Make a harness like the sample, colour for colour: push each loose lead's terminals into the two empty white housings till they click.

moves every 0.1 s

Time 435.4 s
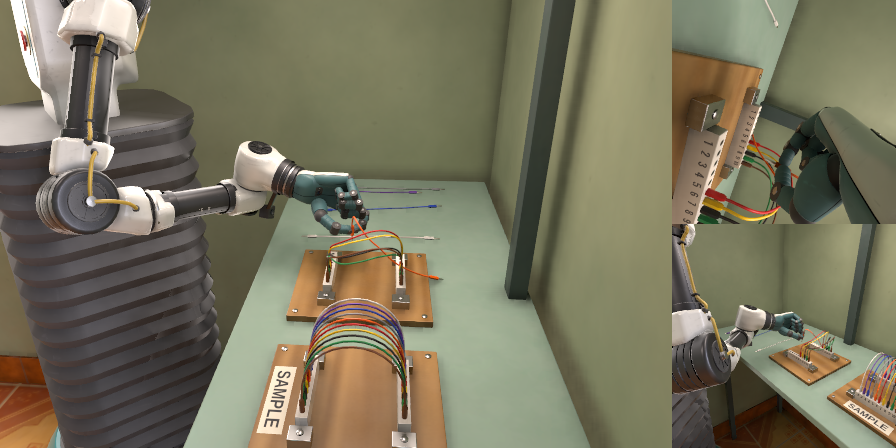C526 R506611461546536419587500549000t518538607i519552608m507545563r490544555l478542550e402585440

R475514492494499497500t503523484i505479481
R485514494t502519487i504482485m500501499
R493513496498500500500t502514491i504486489m500501498r500500499l500500499
R498511498t501512493i502488491
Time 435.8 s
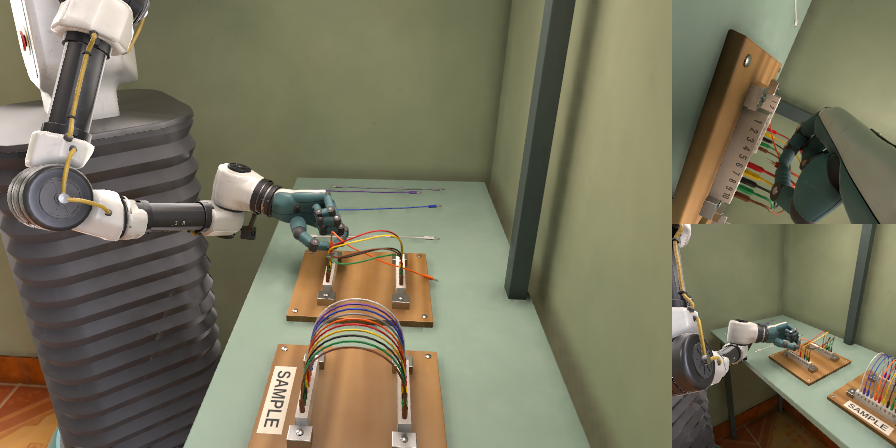C526 R499617458547530417587500550000t518537607i519552608m507546562r490544555l478542550e395583438

R500507500i503488491m499500500
R501503500l500500501
hold
R500499501
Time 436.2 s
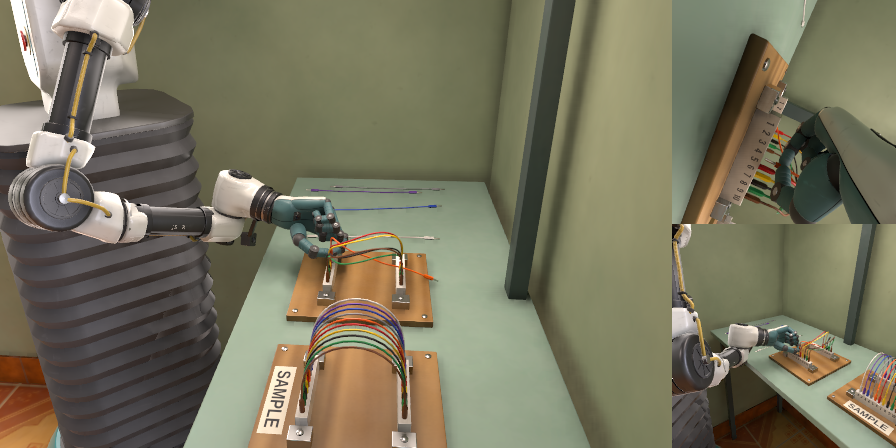C526 R499619457547530417587500549000t518537607i519552609m506546562r490544555l477542550e395583439

hold
hold
hold
hold
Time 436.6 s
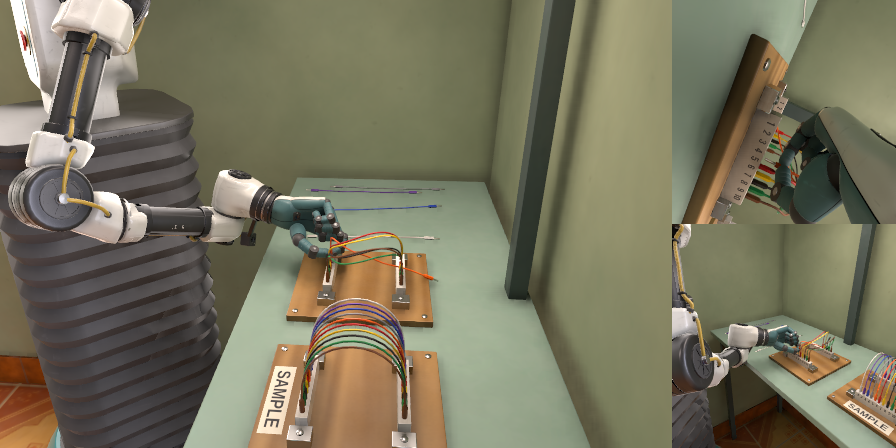C526 R499619457547530417587500549000t518537607i519552609m506546562r490544555l477542550e395583439

R501499502
Rm501499501r500500501
hold
hold
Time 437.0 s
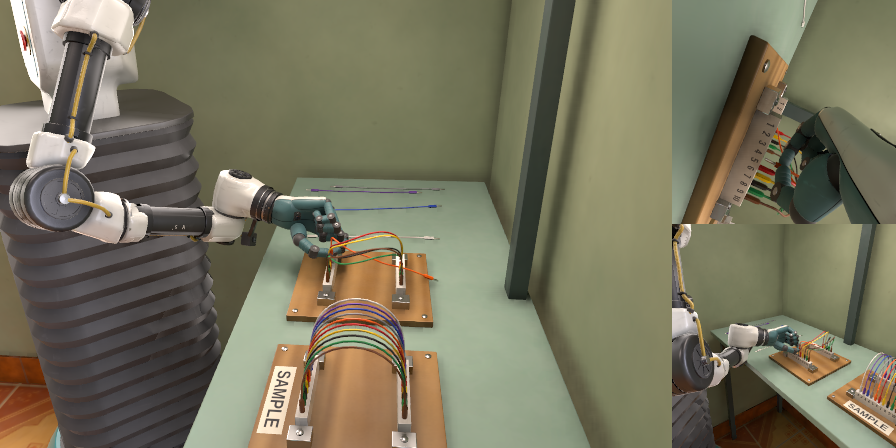C526 R499619458547530417587500549000t518537607i519552609m507545562r490544556l477542551e395583439

hold
hold
hold
hold
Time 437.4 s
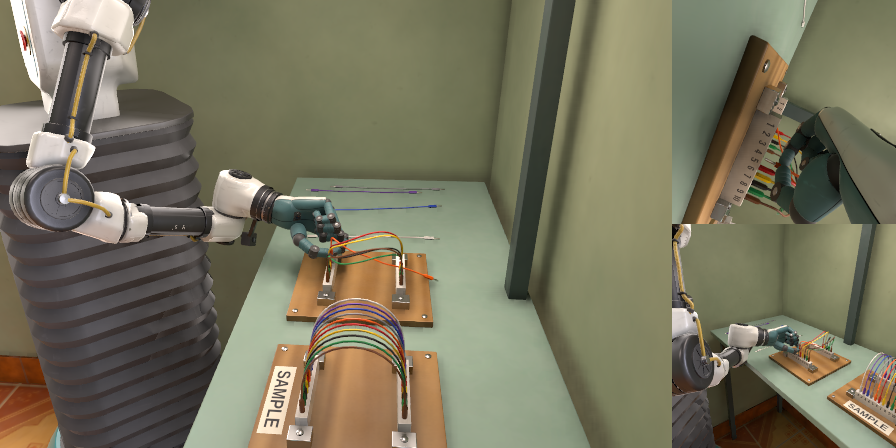C526 R499619457547530417587500549000t518537607i519552609m507545563r490544556l477542551e395583439

hold
hold
hold
hold
